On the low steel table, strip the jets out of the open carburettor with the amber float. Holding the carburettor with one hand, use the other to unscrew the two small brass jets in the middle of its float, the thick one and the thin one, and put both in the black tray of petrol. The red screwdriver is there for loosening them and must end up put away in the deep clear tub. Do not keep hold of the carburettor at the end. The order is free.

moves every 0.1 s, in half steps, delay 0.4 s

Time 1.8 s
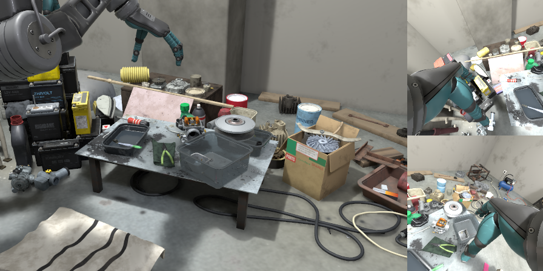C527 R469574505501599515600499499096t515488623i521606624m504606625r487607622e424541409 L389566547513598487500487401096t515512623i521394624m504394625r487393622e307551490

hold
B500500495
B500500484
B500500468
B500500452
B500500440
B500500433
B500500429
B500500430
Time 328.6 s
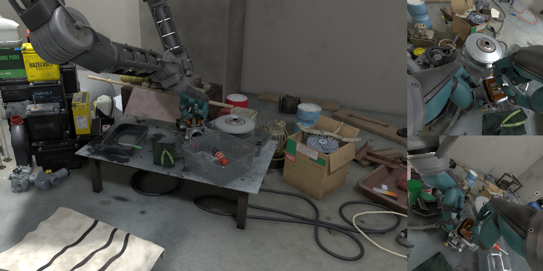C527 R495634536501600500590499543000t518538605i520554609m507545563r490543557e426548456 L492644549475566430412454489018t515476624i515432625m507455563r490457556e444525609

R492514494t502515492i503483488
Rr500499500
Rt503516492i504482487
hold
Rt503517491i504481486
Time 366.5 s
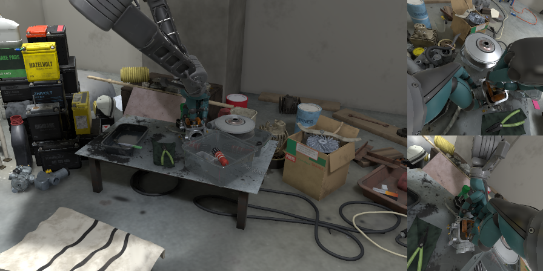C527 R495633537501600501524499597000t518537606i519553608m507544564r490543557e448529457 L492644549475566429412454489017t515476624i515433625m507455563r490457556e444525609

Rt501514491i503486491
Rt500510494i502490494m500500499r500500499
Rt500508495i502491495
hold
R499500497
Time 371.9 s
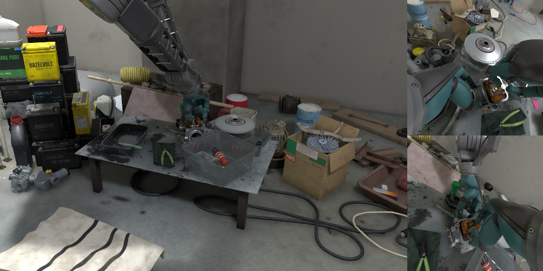C527 R494633535500600500553500585004t518533606i518561608m506543574r490540566e448528453 L492644549475566429412454489018t515477624i515432625m507456567r490458560e444525609

R498502499501566498500
R497500501499570497500
R496500503499570497500
R496498504501568498500e465528548 L499500502
R496500503500550500500
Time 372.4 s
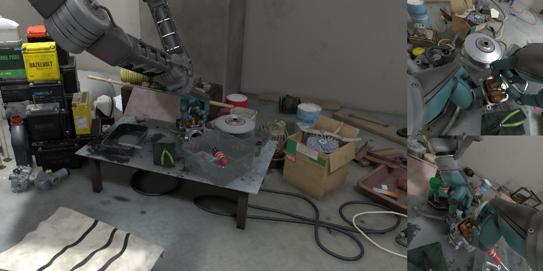C527 R494633535500600500585500553004t518533606i518561608m506543574r490540566e433542452 L492644548475566429412454489018t515476624i515432625m507456567r490458560e444525609

R499502502498524499500
R499506502
R499506502500500500500
hold
R499502502
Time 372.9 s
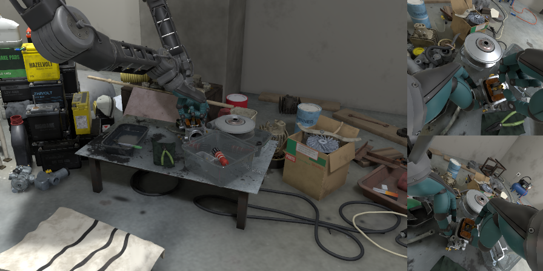C527 R493634535500600500600500506004t518533606i518561608m506543574r490540566e425549461 L492644549475566430412454489018t515477624i515432625m507456567r490458560e444525609

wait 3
R499502502
Rt500504500i501495500
R499502502
hold
Rt500502500i500495500
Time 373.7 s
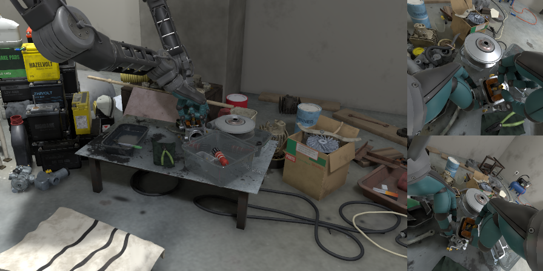C527 R493634535500600500600500506004t518533606i518561608m506543574r490540566e425549462 L492644549475566429412454489018t515477624i515432625m507456567r490458560e444525609

R500500500i500495500
Rt500502500i499500500
Rt500499499i500499498
Rt501502498i501497497m500500498r500500498
Rt500501498i501496498m500500497r500500497
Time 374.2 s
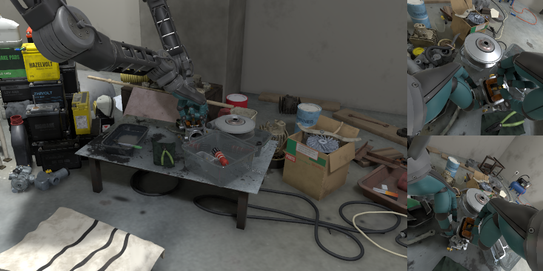C527 R494635535500600500600500506000t518537606i519556608m506543574r490540566e425549462 L492644549475566429412454489018t515477624i515432625m507456567r490458560e444525609

Rt500502499i501496499m500500497
Rm500500497r500500497
Rm500500497r500500497
Rm500500497
Rm500500497r500500497
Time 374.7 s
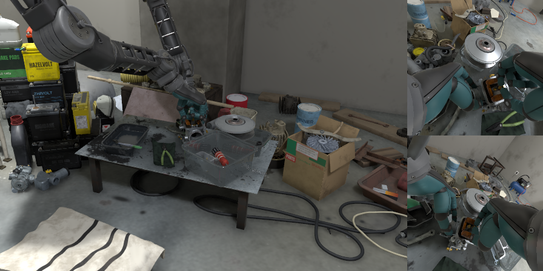C527 R494635535500600500600500506000t518537605i519555607m506543571r490540563e425549462 L492644549475566430412454489017t515476624i515432625m507456567r490458560e444525609

Rm500500497r500501498
Rr500501498
Lt500495499i501506499
Rt500503499m500501499r500501499 Lt500494499
R497500501
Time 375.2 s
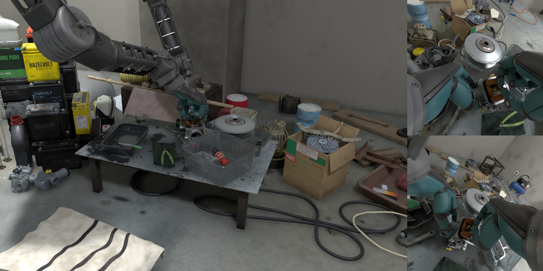C527 R494635535500600500600500506000t518537606i519554607m506544567r490541559e425549462 L492644549475566429412454489017t515476624i515432625m507456567r490458560e444525609

R497498501 Lm500500499
R498496499 Lr500500499
R498494499
R500492500 Li501507499
R500492500 Lt500493499
Li501508498m500500499r500499499
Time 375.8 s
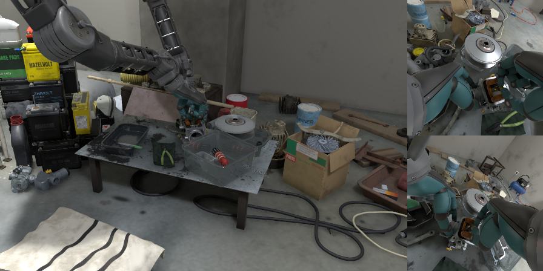C527 R494634535500600500600500506000t517537606i519554608m506544565r490542557e425549462 L492644549475566429412454489017t515476624i515432625m507456567r490458560e444525609

Lt499492499i501509498m500500498
Lt499493499i501507498r500499499
R499500502 Li501507498
R499496502 Lt499491498i501509498r500500499
R497482501 Lm500499499
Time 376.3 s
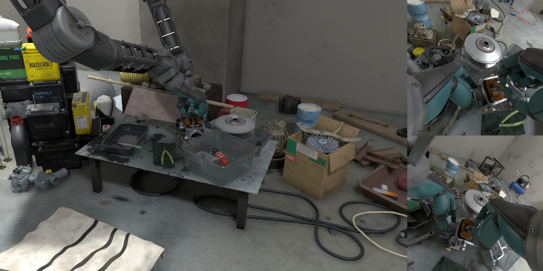C527 R494633535500600500600500506000t517537606i519554608m506544565r490542557e425549461 L492644549475566429412454489017t515476624i515432625m507456566r490458558e444525609

R496468500500498500500 Lr500500499
R485468499500492500500
R470478497500484500500
R450488498500474500500e493498452
R435492497500466500500e492494445 Lt499494499i501507499
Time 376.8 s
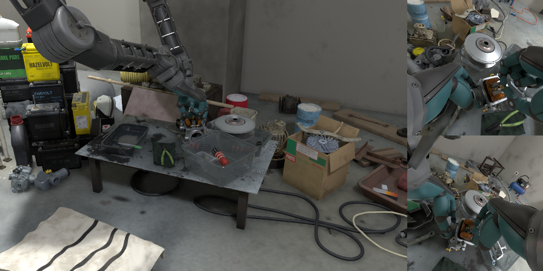C527 R493630535500600500600500506000t517537606i519554608m506544565r490542557e425548459 L492644549475566429412454489017t515476624i515432625m507455564r490457557e444525609

R428494498500462500500e490492444 Lt499495499i501506499m500501501r500500501
R427496499499462502500 Lm500501502
R428500502499462502500 Lr500501502
R428506507502464501500 Lt499494499i501507498
R425514512502464501500t501503499i500496499
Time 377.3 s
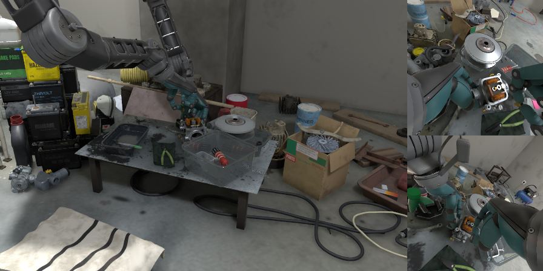C527 R482625535501600500596499528000t517537606i519554608m506544565r490542557e422547447 L492644549475566429412454489017t515476624i515432625m507455564r490457557e444525609

R424520518499464502500
R427524522499466502500e502498496 Lt499493498i501508498r500500499
R428526524500466500500e504500502 Lt499492498i501509498m500500499r500499499
R429528523500466500500 Lt499491498m500499498r500499498
R430530524502466501500
